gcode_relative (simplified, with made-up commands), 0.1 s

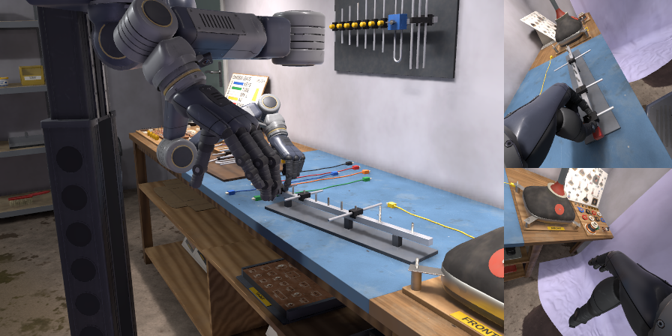R 291 -460 264, 0 0 -100, 94 -34 0, 96, tips 15 -12 123, 21 106 124, 4 106 125, -13 107 122, -28 104 102. L 335 213 65, -11 -17 -98, -67 74 -5, 5, tips 15 -33 124, 15 -62 126, 7 -44 66, -10 -41 59, -22 -41 54. Base. Camera 379 -1115 452, -9 97 -24, 100 8 -4

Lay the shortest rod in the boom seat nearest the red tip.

T2 G91 G1 X0.0 Y0.0 Z0.0 A0.0 B0.0 C0.0 S0.0
T2 M100 (index) 0.0 -1.0 0.0
